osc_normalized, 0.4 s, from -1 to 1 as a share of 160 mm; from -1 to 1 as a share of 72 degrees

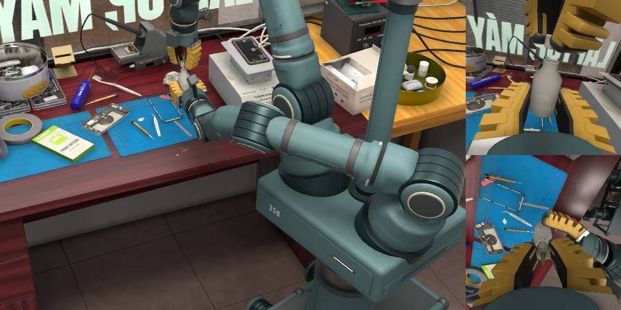R 70 -600 994, 0 0 -100, -27 96 0, 15. L 71 -599 919, -31 -95 0, -95 31 0, 29. Camera 1129 789 2053, -53 -59 -62, -76 65 3

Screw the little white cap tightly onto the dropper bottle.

[0.005, -0.003, -0.027, 0.001, 0.000, 0.012, 0.73, 0.000, 0.000, 0.000, 0.000, 0.000, 0.000, 0.48]
